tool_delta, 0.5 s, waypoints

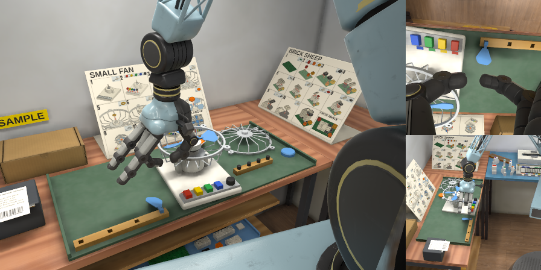R -85 424 662, -5 100 3, -85 -3 -53, 19, tips 0 -22 158, 30 122 159, 0 20 160, -30 125 157. Camera 566, 1 46 89, 100 -1 0

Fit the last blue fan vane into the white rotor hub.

R535534584501504502499t500500500i500503497m500499500r500500500
